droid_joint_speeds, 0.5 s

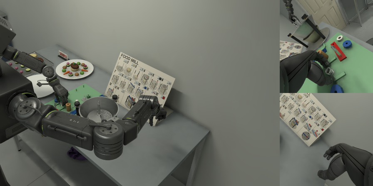R joints 115 78 -124 99 81 -44 20, 534 -418 212, 0 0 -100, 100 9 0, 40, tips 13 13 104, 20 65 105, 5 66 105, -8 34 55, -18 33 50. L joints 76 59 -112 101 114 -34 -66, 425 200 30, 0 0 -100, -9 100 0, 33, tips 12 -17 105, 20 -62 106, 5 -62 106, -8 -34 55, -18 -33 50. Torso joints 841. Base. Camera -224 -929 1063, 62 50 -60, 66 -75 5

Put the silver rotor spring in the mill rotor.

[0.00, 0.00, 0.00, 0.00, 0.00, 0.00, 0.00, 0.50, 0.000, 0.000, 0.000, 0.000, 0.000, 0.000, 0.000, 0.000, 0.000, 0.000, 0.000, 0.000, 0.000, 0.000, 0.000, 0.00, 0.00, 0.00, 0.00, 0.00, 0.00, -0.01, 0.73, 0.000, -0.010, 0.000, 0.000, 0.012, 0.000, 0.001, 0.013, 0.000, 0.000, 0.000, 0.000, 0.000, 0.000, 0.000, 0.000, 0.000, 0.000, 0.000]
